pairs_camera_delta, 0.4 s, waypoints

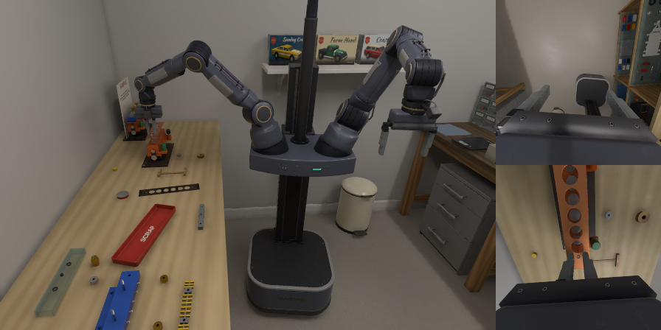R -449 -155 1418, -1 89 46, 99 -4 10, 16. L 452 -41 886, -1 88 47, -100 -4 6, 110. Base. Camera 697, 1 -88 -47

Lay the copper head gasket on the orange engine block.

R: position x=+1 y=+20 z=+11 | L: position x=+0 y=+0 z=+0 | base forward=+0 left=+0 turn_left=+0.0
